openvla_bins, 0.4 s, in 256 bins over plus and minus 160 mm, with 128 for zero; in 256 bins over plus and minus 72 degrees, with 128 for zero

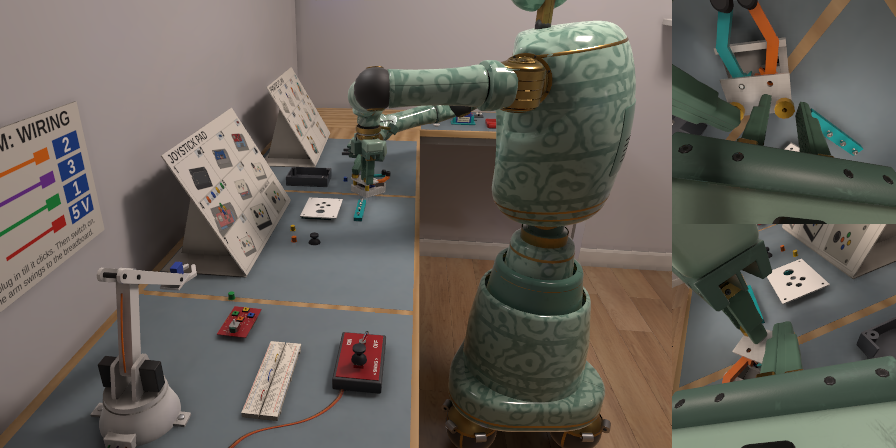R 60 -161 1530, -37 70 -61, -92 -17 36, 0. L 89 -132 1488, 0 91 42, 29 40 -87, 30. Base. Camera 1372, -1 -90 -43

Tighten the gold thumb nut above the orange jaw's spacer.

128 128 128 128 128 128 0 129 128 128 127 56 94 69 128 128 128
